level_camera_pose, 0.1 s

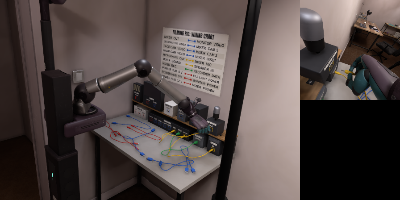R 370 702 1378, 29 93 22, 63 -1 -78, 0, tips 17 37 106, 18 57 108, 7 45 63, -10 42 56, -20 38 54. Base. Camera 858, 2 34 94, 100 -5 0
R592676595529593522563499422000t500500500i500500500m500500500r500500500l500500500 B500500500

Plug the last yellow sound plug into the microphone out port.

R595676597529593524563500423000t504525481i506473477r500500499l501500501
